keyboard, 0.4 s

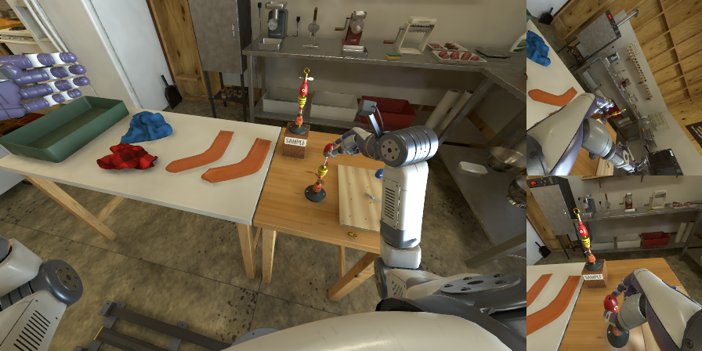R 203 368 454, -58 75 32, 49 1 87, 13, tips 15 26 124, 15 65 125, 7 44 64, -10 42 58, -22 41 52. L -293 87 283, 97 -7 23, 22 -20 -96, 96, tips 15 12 123, 21 -106 124, 4 -106 125, -13 -107 122, -28 -104 102. Camera 1386, 0 73 69, 100 0 0

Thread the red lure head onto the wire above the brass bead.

R> f38 x13
